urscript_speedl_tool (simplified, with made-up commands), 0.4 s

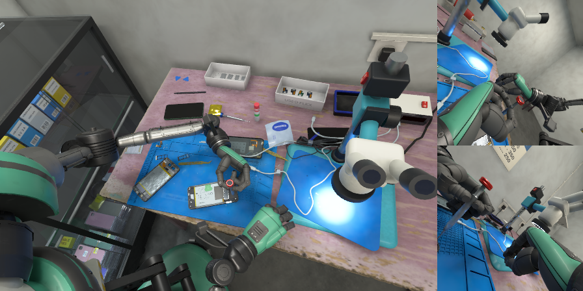R 61 645 171, 49 79 37, 56 -61 56, 0, tips 13 40 123, 21 48 125, 4 50 125, -12 51 122, -28 53 109. L -59 600 221, -24 14 -96, -97 -2 24, 0, tips 19 -38 106, 19 -54 107, 7 -45 63, -10 -43 56, -22 -41 51. Camera 694, -13 84 52, 99 15 0

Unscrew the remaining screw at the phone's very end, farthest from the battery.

right: speedl(in_tool([0.000, 0.000, 0.000, 0.00, 0.00, 0.00]), a=5)
right: rq_move(254)
right: set_thumb([0.000, 0.000, 0.000])
right: set_index([0.000, 0.000, 0.000])
right: set_middle([0.000, 0.000, 0.000])
right: set_ring([0.000, 0.000, 0.000])
right: set_little([0.000, 0.000, 0.000])
left: speedl(in_tool([-0.004, 0.005, 0.002, -0.51, 0.00, 0.05]), a=5)
left: rq_move(255)
left: set_thumb([0.000, 0.000, 0.000])
left: set_index([0.000, 0.000, 0.000])
left: set_middle([0.000, 0.000, 0.000])
left: set_ring([0.000, 0.000, 0.000])
left: set_little([0.000, 0.000, 0.000])
